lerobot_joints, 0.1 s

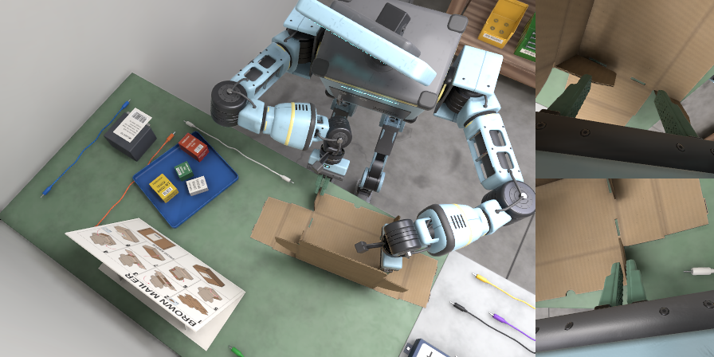R joints 130 20 -99 128 66 -89 109, 430 -41 77, 50 0 -87, 1 -100 1, 7. L joints 116 35 -79 90 90 -100 -21, 551 192 86, -4 -1 -100, -97 -26 4, 86. Torso joints 383. Base. Camera 908 50 1232, -36 -20 -91, -40 92 -5
{"right_j1.pos": 129.8, "right_j2.pos": 20.1, "right_j3.pos": -99.3, "right_j4.pos": 128.2, "right_j5.pos": 66.5, "right_j6.pos": -89.0, "right_j7.pos": 109.1, "right_grip.pos": 7, "left_j1.pos": 115.7, "left_j2.pos": 35.5, "left_j3.pos": -78.8, "left_j4.pos": 89.5, "left_j5.pos": 89.9, "left_j6.pos": -100.3, "left_j7.pos": -21.2, "left_grip.pos": 78, "t1.pos": 382.9, "forward.pos": 0.0, "left.pos": 0.0, "turn_left.pos": 0.0}

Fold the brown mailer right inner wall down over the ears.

{"right_j1.pos": 129.8, "right_j2.pos": 19.7, "right_j3.pos": -100.5, "right_j4.pos": 127.4, "right_j5.pos": 65.7, "right_j6.pos": -88.2, "right_j7.pos": 109.0, "right_grip.pos": 0, "left_j1.pos": 115.3, "left_j2.pos": 35.1, "left_j3.pos": -79.1, "left_j4.pos": 88.4, "left_j5.pos": 90.2, "left_j6.pos": -100.4, "left_j7.pos": -21.8, "left_grip.pos": 79, "t1.pos": 382.8, "forward.pos": -0.1, "left.pos": -0.1, "turn_left.pos": 0.0}
